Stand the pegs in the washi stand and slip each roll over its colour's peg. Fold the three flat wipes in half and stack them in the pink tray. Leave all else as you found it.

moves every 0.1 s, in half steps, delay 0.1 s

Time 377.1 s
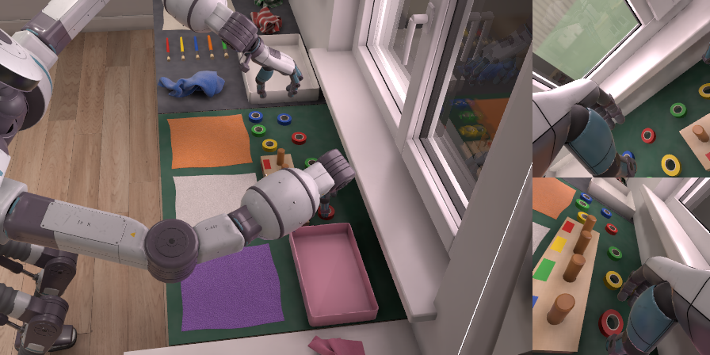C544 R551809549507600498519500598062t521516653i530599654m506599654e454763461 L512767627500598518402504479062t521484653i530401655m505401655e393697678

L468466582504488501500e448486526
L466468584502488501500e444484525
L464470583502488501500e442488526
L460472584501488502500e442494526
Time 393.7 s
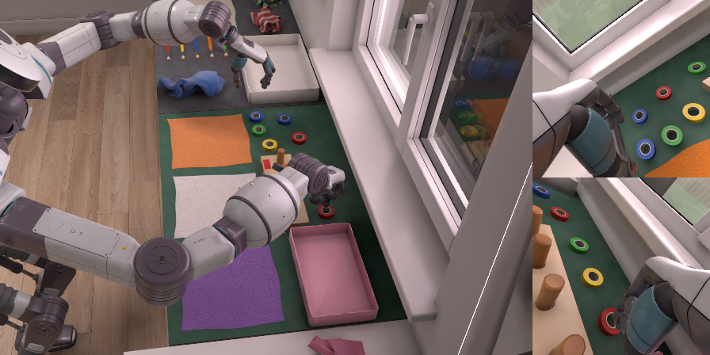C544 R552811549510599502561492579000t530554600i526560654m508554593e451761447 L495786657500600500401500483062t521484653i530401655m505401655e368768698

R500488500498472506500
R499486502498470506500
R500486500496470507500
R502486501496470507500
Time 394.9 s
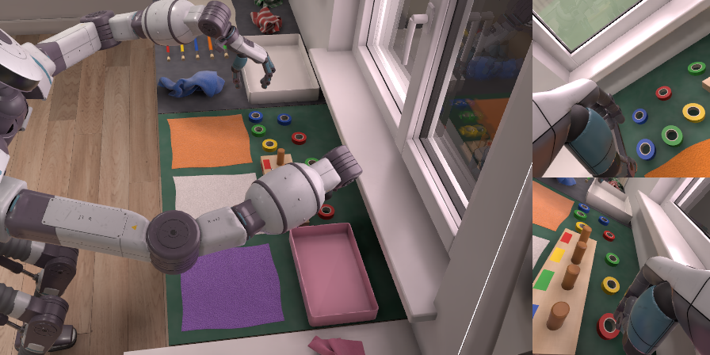C544 R551804549500600500518500598000t530554600i526560654m508554593e455759465 L495786657500600500401500483062t521484653i530401655m505401655e368768698

hold
Rt500501502i499505501
Rt498498521i498522505m499501514
Rt495478546i497545505m498515539
Rt493450549i503558500m498550555
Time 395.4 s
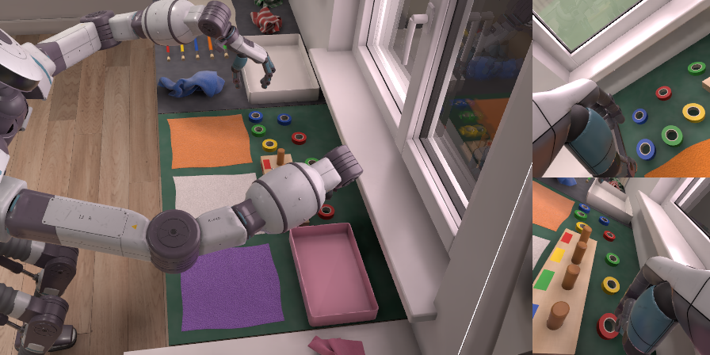C544 R551804549500600500518500598000t528550625i524583659m507556613e455759465 L495786657500600500401500483062t521484653i530401655m505401655e368768698

Rt494438528m498565543
Rt497458507i506526495m500550518
Rt499480497m500526501
Rt500492498m500514499
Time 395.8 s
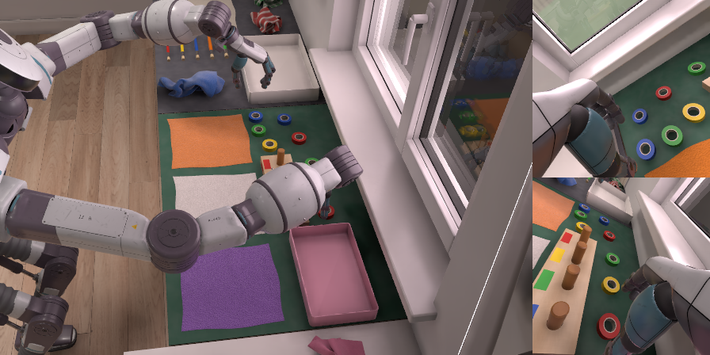C544 R551804549500600500518500598114t522491653i530628654m506622654e455759465 L495786657500600500401500483062t521484653i530401655m505401655e368768698

hold
hold
hold
R500506500t500503501i500497501m500495500
R500510500t500507501i500493501m500491500
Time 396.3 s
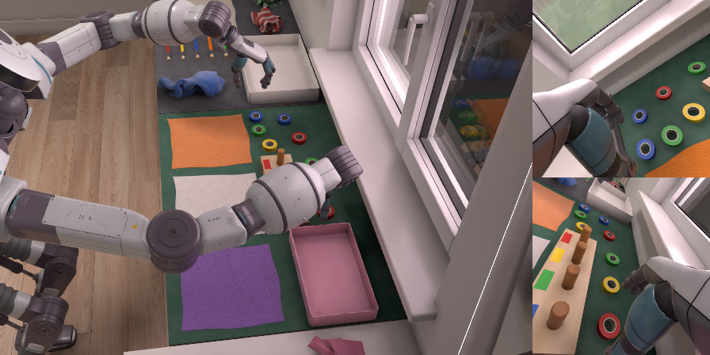C544 R551804549500600500518500598119t522486652i530629654m506630654e455759465 L495786657500600500401500483062t521484653i530401655m505401655e368768698

R502512501t500510501i500490500m500489500
R502510501t500510500i500490499m500490500e500498500
R499510502t499510500i500491499m500490500
R500510500t499510500i500491500m500490500
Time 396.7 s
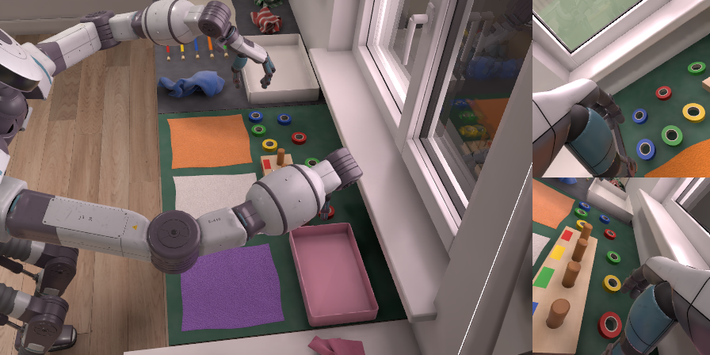C544 R551807549500600500518500598098t522498653i530616654m506616654e455759465 L495787657500600500401500483062t521484653i530401655m505401655e369768698

R500512500t500510500i500490500m500489500
R502512501t500511500i500490500m500489500
R499512502t500510500m500495500
R499512502t500504500i500494500m500495500
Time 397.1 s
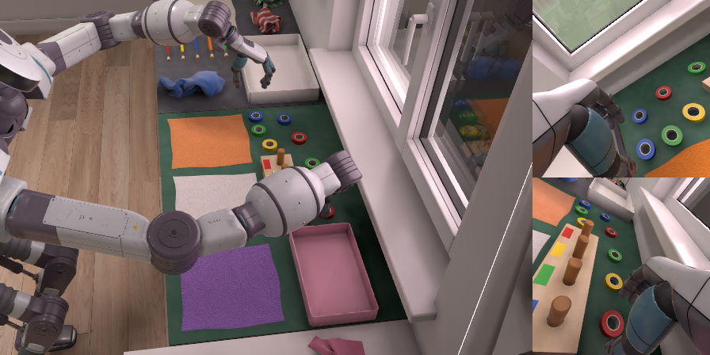C544 R551809549500600500518500598072t521511653i530604654m506603654e455761466 L495786657500600500401500483062t521484653i530401655m505401655e368768698

R500510500t500503500
R502510501t500501500m500499500
R502512501t500507500i500496500m500498500
R499514502t500502500i500500501m500499500
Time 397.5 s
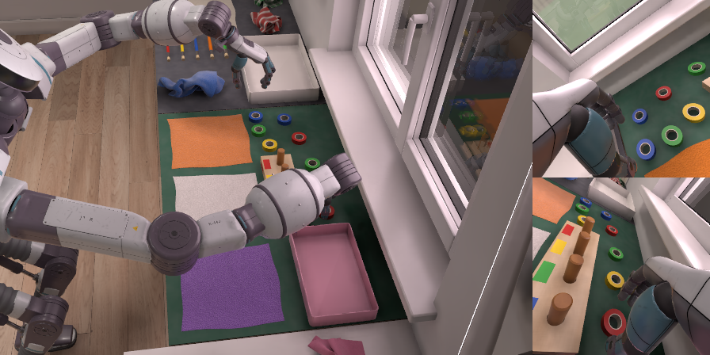C544 R552812549500600500518500598064t521516653i530599654m506600654e455762466 L495786657500600500401500483062t521484653i530401655m505401655e368768698

R499514502
R500516500t500498500
R500516500
R500516500
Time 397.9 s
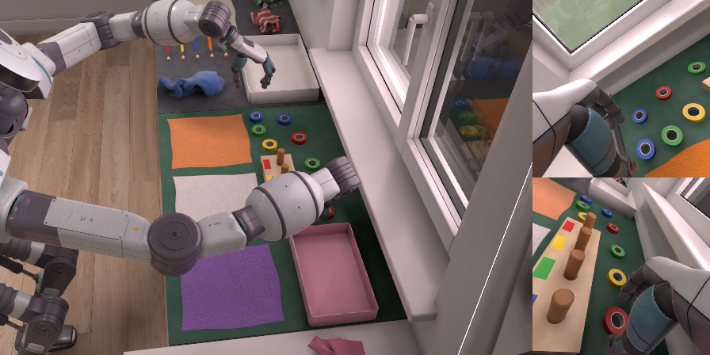C544 R551815549500600500518500598062t521517653i530599655m506599654e455764466 L495786657500600500401500483062t521484653i530401655m505401655e368768698

R500514500
R500514500
R500510500
hold
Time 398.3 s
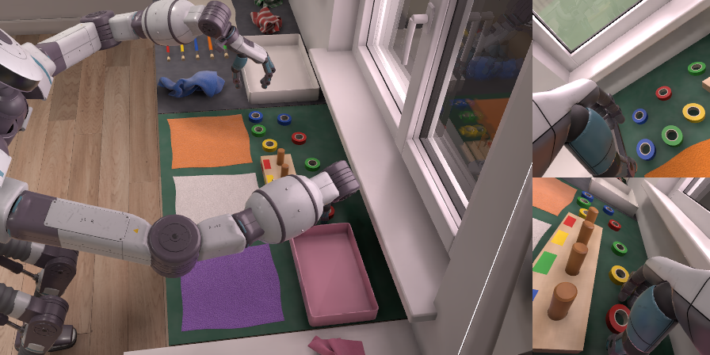C544 R552818550500600500518500598062t521517653i530599655m506599654e455765467 L495786657500600500401500483062t521484653i530401655m505401655e368768698

hold
Rt500504500i500496499m500497500
Rt500505500i500495499m500495500
Rt500505500i500495500
Rt500505500i500496500m500495500
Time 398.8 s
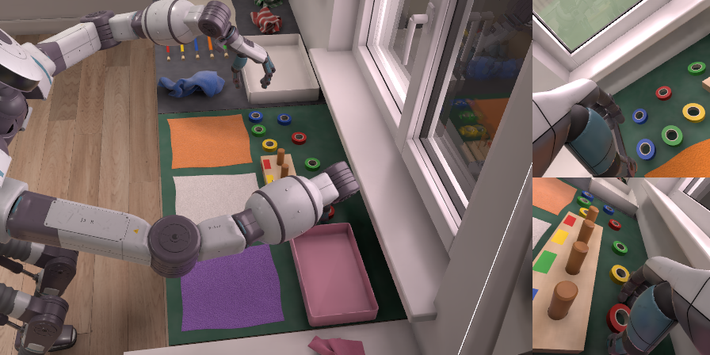C544 R551818549500600500518500598056t521519653i530595654m506595654e455765467 L495786657500600500401500483062t521484653i530401655m505401655e369768698

Ri500496500m500496500
Rt500504500i500495500m500496500
Rt500504500i500496500m500496500
Rt500505500i500496500m500496500
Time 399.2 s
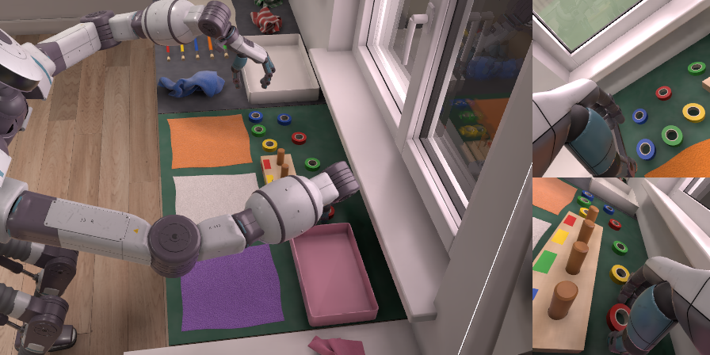C544 R551818550500600500518500598048t521523653i530591655m506590654e455765467 L495786657500600500401500483062t521484653i530401655m505401655e368768698

R500502500t500505500i500495500m500496500
Rt500506500i500495500m500496500
Rt500501500i500499500m500499500
Rt500506499i500497500
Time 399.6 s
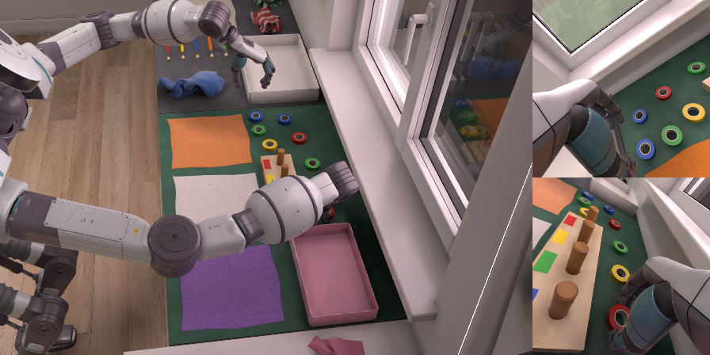C544 R551818549500600500518500598042t521524654i530587655m506586655e455765467 L495786657500600500401500483062t521484653i530401655m505401655e368768698

Rt501512498i500494499m500498499
Rt501516497i500492498m500496499
Ri500492498
Rt501515497i500490498m500494499
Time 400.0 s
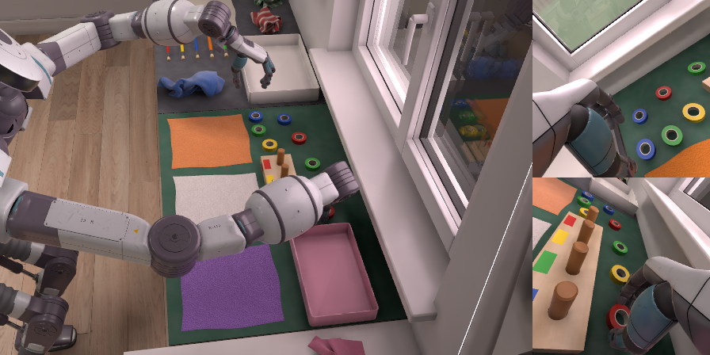C544 R551818550500600500518500598040t521527653i530587655m506586655e455765467 L495786657500600500401500483062t521484653i530401655m505401655e368768698

hold
Rm500494498
hold
R500496500
R500486500
R500470500
R500454500e502472492
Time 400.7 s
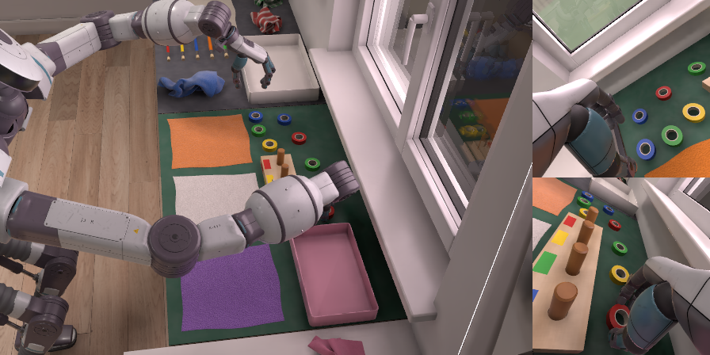C544 R551816549500600500518500598039t521527653i530587655m506586654e455764466 L495787657500600500401500483062t521484653i530401655m505401655e369768698

R492442506500504500500e501466482
R481432513498510499500
R470430522500514500500
R459434531500520500500
